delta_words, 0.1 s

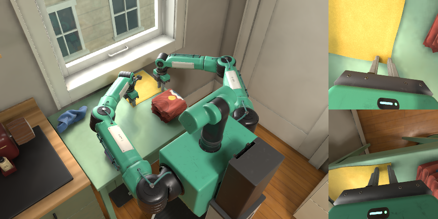R -14 1136 1228, -4 100 -4, 65 0 -76, 25. L -186 1136 1091, 7 100 6, 64 0 -77, 25. Base. Camera 1912, 0 74 67, 100 -1 0

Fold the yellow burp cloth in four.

R down 3 away 1 tipaway 0 close 4 L left 1 down 3 tipaway 0 close 4 B500500500
